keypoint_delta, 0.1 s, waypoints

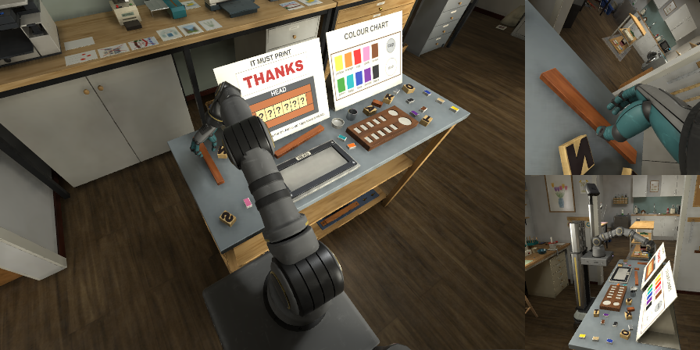R -194 619 563, -2 100 5, -88 0 -48, 34, tips 13 16 105, 18 63 106, 4 63 105. Base. Camera 666, 0 80 60, 100 0 0

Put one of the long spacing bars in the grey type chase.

R500503500504500503496500499t500500500i500500500m500500501 B500500500
